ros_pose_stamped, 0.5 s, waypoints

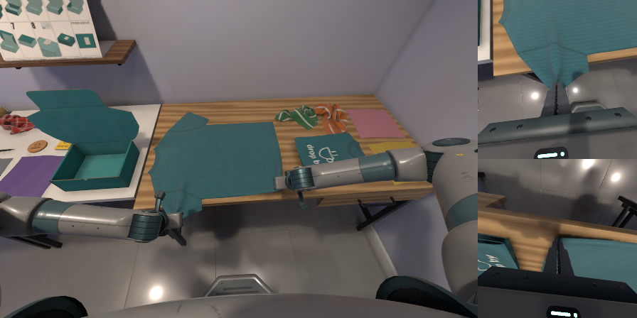R 545 -218 841, 43 1 -90, -3 100 0, 3. L 420 240 840, 42 1 -91, 3 -100 0, 3. Base. Head -3 52. Camera 130 -3 1581, 61 -3 -79, -5 -100 0
right_pose: {position: {x: 0.5451, y: -0.2177, z: 0.8412}, orientation: {x: -0.016, y: 0.975, z: 0.003, w: 0.219}}
right_gripper: {position: 0.0035}
left_pose: {position: {x: 0.4197, y: 0.2396, z: 0.8404}, orientation: {x: -0.976, y: -0.016, z: -0.218, w: 0.001}}
left_gripper: {position: 0.0032}
base: {forward: 0.0000, left: 0.0000, turn_left: 0.000}
head: {pan: -0.050, tilt: 0.906}

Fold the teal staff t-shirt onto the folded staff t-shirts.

right_pose: {position: {x: 0.4974, y: -0.2196, z: 0.8414}, orientation: {x: -0.016, y: 0.976, z: 0.003, w: 0.219}}
right_gripper: {position: 0.0021}
left_pose: {position: {x: 0.3717, y: 0.2382, z: 0.8402}, orientation: {x: -0.976, y: -0.016, z: -0.218, w: 0.002}}
left_gripper: {position: 0.0008}
base: {forward: 0.0001, left: 0.0000, turn_left: 0.000}
